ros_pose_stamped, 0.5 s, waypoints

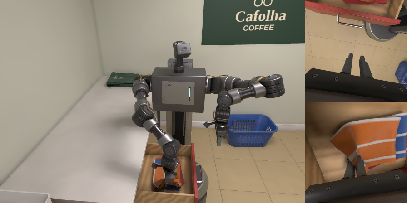R 511 -23 724, -25 -4 -97, -95 -16 26, 7. L 367 259 917, 0 -1 -100, -100 1 0, 20. Base. Camera 1407 81 1723, -87 -17 -46, -17 98 -4
right_pose: {position: {x: 0.5114, y: -0.0229, z: 0.7243}, orientation: {x: 0.758, y: -0.639, z: -0.083, w: 0.099}}
right_gripper: {position: 0.0070}
left_pose: {position: {x: 0.3672, y: 0.2585, z: 0.9173}, orientation: {x: 0.705, y: -0.709, z: 0.002, w: 0.003}}
left_gripper: {position: 0.0199}
base: {forward: 0.0000, left: 0.0000, turn_left: 0.000}

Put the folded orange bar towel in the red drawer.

right_pose: {position: {x: 0.5268, y: -0.0201, z: 0.7182}, orientation: {x: 0.760, y: -0.640, z: -0.076, w: 0.087}}
right_gripper: {position: 0.0260}
left_pose: {position: {x: 0.3673, y: 0.2586, z: 0.9172}, orientation: {x: 0.705, y: -0.709, z: 0.002, w: 0.003}}
base: {forward: 0.0001, left: 0.0000, turn_left: 0.000}
